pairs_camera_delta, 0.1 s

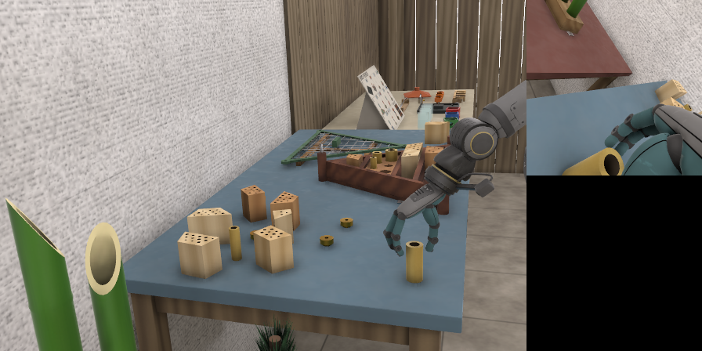R 270 129 994, 8 96 28, -100 8 -1, 41, tips 13 12 104, 20 66 105, 5 66 105. Base. Camera 491, -8 -96 -28

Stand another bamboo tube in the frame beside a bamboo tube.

position x=+0 y=+0 z=+0 grip=-3 thumb thumb_x=+0 thumb_y=+3 thumb_z=+0 index index_x=+0 index_y=-3 index_z=+0 middle middle_x=+0 middle_y=-2 middle_z=+0 | base forward=+0 left=+0 turn_left=+0.0
